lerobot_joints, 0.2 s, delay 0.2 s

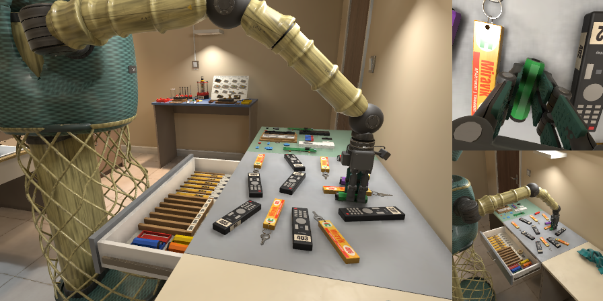R joints 99 5 8 52 -12 -48 12, 968 -239 828, 0 0 -100, -13 -99 0, 23. Torso joints 762. Base. Camera 661 -1015 1214, -10 94 -31, 99 10 -1
{"j1.pos": 99.0, "j2.pos": 5.0, "j3.pos": 8.2, "j4.pos": 51.9, "j5.pos": -12.0, "j6.pos": -47.6, "j7.pos": 12.2, "grip.pos": 21, "t1.pos": 761.7, "forward.pos": 0.0, "left.pos": 0.0, "turn_left.pos": 0.0}

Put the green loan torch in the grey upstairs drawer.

{"j1.pos": 100.9, "j2.pos": 5.1, "j3.pos": 8.1, "j4.pos": 53.5, "j5.pos": -11.9, "j6.pos": -47.9, "j7.pos": 12.3, "grip.pos": 15, "t1.pos": 761.8, "forward.pos": 0.1, "left.pos": 0.0, "turn_left.pos": 0.0}
